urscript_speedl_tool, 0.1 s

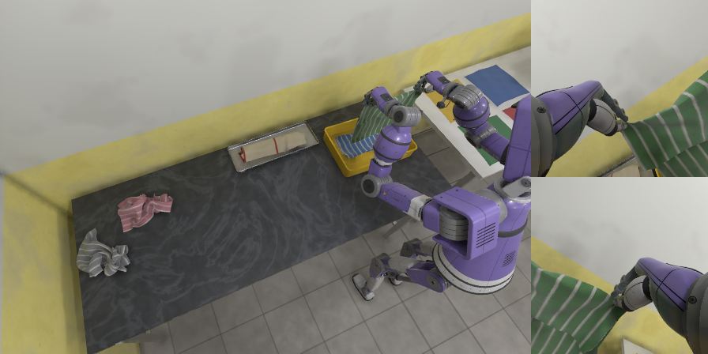R 651 886 929, -17 87 47, -30 -49 82, 0, tips 15 42 124, 24 52 126, 4 51 126, -12 47 122. L 435 885 848, -18 87 47, 30 50 -81, 0, tips 15 -39 124, 24 -50 126, 3 -48 124, -13 -47 122. Base. Camera 1308, 0 87 49, 100 0 0

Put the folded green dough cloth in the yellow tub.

speedl(in_tool([0.000, 0.000, 0.000, 0.00, 0.00, 0.00]), a=5) # right
rq_move(255) # right
set_thumb([0.000, 0.000, 0.000]) # right
set_index([0.000, 0.000, 0.000]) # right
set_middle([0.000, 0.000, 0.000]) # right
set_ring([0.000, 0.000, 0.000]) # right
speedl(in_tool([0.000, 0.000, 0.000, 0.00, 0.00, 0.00]), a=5) # left
rq_move(255) # left
set_thumb([0.000, 0.000, 0.000]) # left
set_index([0.000, 0.000, 0.000]) # left
set_middle([0.000, 0.000, 0.000]) # left
set_ring([0.000, 0.000, 0.000]) # left
set_base([0.003, -0.059, 0.00])
